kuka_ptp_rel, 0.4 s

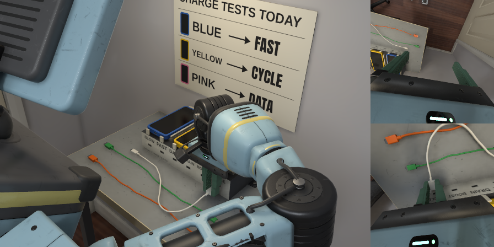R joints 132 34 -97 100 -83 87 -114, 522 -146 890, 0 0 -100, 2 100 0, 15. L joints 17 136 44 97 137 -101 36, 416 311 1174, 0 0 -100, 0 100 0, 110. Torso joints 332. Base. Camera -10 -540 1476, 63 57 -52, 67 -74 0

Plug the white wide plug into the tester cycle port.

R: PTP_REL {A1 -0.24, A2 -0.52, A3 -0.02, A4 -0.82, A5 -0.15, A6 -0.10, A7 -0.28}
R: GRIP(0.4)
